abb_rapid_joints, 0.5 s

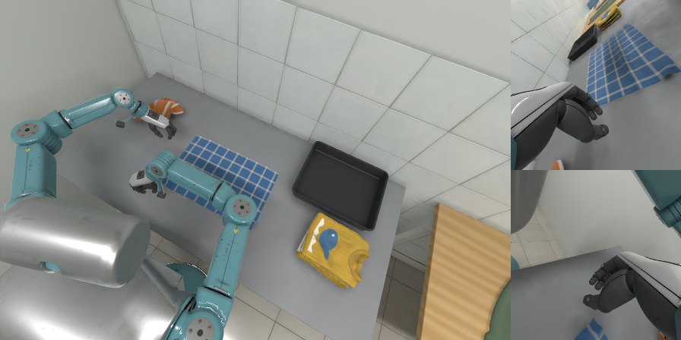R joints 95 -7 -83 86 94 -63 -24, 368 193 852, 0 0 -100, -40 92 0, 22, tips 15 29 124, 21 65 126, 4 65 125. L joints 103 56 -91 78 118 -62 -52, 603 297 853, 0 -1 -100, -41 91 -1, 22, tips 15 -29 124, 21 -65 126, 4 -66 126. Torso joints 171. Base. Camera 213 -272 1692, 45 16 -88, 46 -89 7
T_ROB_R: MoveAbsJ [94.7,-7.3,-83.2,85.9,93.6,-62.9,-24.5], vmax, fine, tool0;
T_ROB_R: g_MoveTo 21.7;
T_ROB_R: Set_thumb [14.9,28.6,124.3];
T_ROB_R: Set_index [21.1,65.2,125.5];
T_ROB_R: Set_middle [4.2,65.3,125.5];
T_ROB_L: MoveAbsJ [103.4,56.3,-91.2,77.7,118.5,-61.9,-52.4], vmax, fine, tool0;
T_ROB_L: g_MoveTo 21.8;
T_ROB_L: Set_thumb [15.2,-28.5,124.3];
T_ROB_L: Set_index [21.3,-65.1,125.5];
T_ROB_L: Set_middle [4.1,-65.6,125.7];
Set_torso [170.6];
Set_base [0.0,0.0,0.0];

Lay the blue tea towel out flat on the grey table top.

T_ROB_R: MoveAbsJ [94.7,-7.3,-83.2,85.7,93.6,-63.0,-24.6], vmax, fine, tool0;
T_ROB_R: g_MoveTo 21.9;
T_ROB_R: Set_thumb [15.0,28.3,124.4];
T_ROB_R: Set_index [21.2,65.4,125.6];
T_ROB_R: Set_middle [4.2,64.8,124.8];
T_ROB_L: MoveAbsJ [103.3,56.2,-91.2,77.6,118.5,-61.9,-52.5], vmax, fine, tool0;
T_ROB_L: g_MoveTo 22.2;
T_ROB_L: Set_thumb [15.3,-27.9,124.8];
T_ROB_L: Set_index [21.3,-65.4,125.8];
T_ROB_L: Set_middle [4.1,-65.5,125.7];
Set_base [3.5,84.6,-11.7];
